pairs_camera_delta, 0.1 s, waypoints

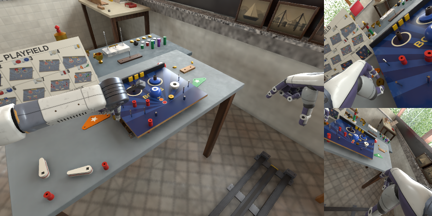R 362 -2 471, 0 72 70, -32 -66 68, 72, tips 15 -12 123, 15 106 123, 6 43 75, -10 40 66, -21 39 59. L -190 34 651, -1 72 70, 62 55 -56, 9, tips 15 -31 124, 15 -65 125, 7 -44 64, -10 -41 57, -22 -41 52. Base. Head -13 44. Camera 1333, 0 -72 -70

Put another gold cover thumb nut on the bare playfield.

R: position x=+0 y=+0 z=+0 rotation rx=-0.2 ry=-0.1 rz=-0.5 grip=-1 thumb thumb_x=+0 thumb_y=+0 thumb_z=+1 index index_x=+0 index_y=+0 index_z=+0 middle middle_x=+0 middle_y=+0 middle_z=+0 ring ring_x=+0 ring_y=+0 ring_z=+0 little little_x=+1 little_y=+0 little_z=+0 | L: position x=+60 y=-64 z=-34 rotation rx=-0.4 ry=+0.3 rz=-0.3 grip=-9 thumb thumb_x=+1 thumb_y=-14 thumb_z=-4 index index_x=+2 index_y=+13 index_z=-4 middle middle_x=+0 middle_y=-1 middle_z=-1 ring ring_x=+0 ring_y=-1 ring_z=-1 little little_x=+1 little_y=+0 little_z=+0 | base forward=+0 left=+0 turn_left=+0.0 | head pan=-0.2 tilt=+0.0
